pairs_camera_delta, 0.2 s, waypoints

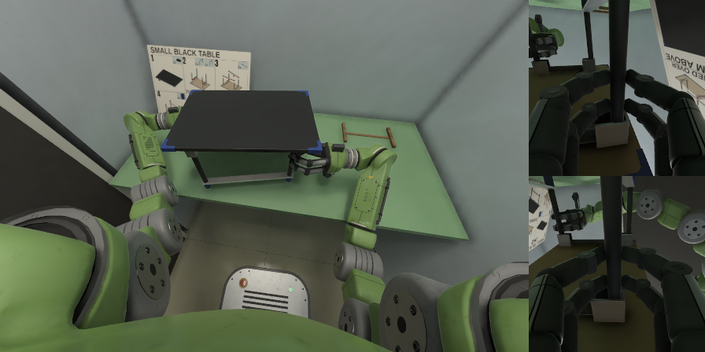R 89 -59 534, -100 -5 3, -6 80 -59, 10, tips 19 -16 146, 18 10 144, -18 10 145, -18 -16 146. L -199 -220 657, 99 -13 10, -16 -80 58, 10, tips 19 14 147, 18 -13 145, -18 -12 146, -18 14 147. Base. Camera 556, 0 -56 -83

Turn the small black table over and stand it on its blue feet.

R: position x=+0 y=+9 z=+13 rotation rx=+2.4 ry=+0.3 rz=+0.4 grip=-10 thumb thumb_x=+0 thumb_y=+26 thumb_z=-14 index index_x=+0 index_y=-28 index_z=-14 middle middle_x=+0 middle_y=-31 middle_z=-18 ring ring_x=+0 ring_y=+38 ring_z=-24 | L: position x=-2 y=+4 z=+5 rotation rx=+2.4 ry=-0.2 rz=-0.4 grip=-10 thumb thumb_x=+0 thumb_y=-27 thumb_z=-15 index index_x=+0 index_y=+32 index_z=-18 middle middle_x=+0 middle_y=+33 middle_z=-19 ring ring_x=+0 ring_y=-38 ring_z=-25 | base forward=+0 left=+0 turn_left=+0.0
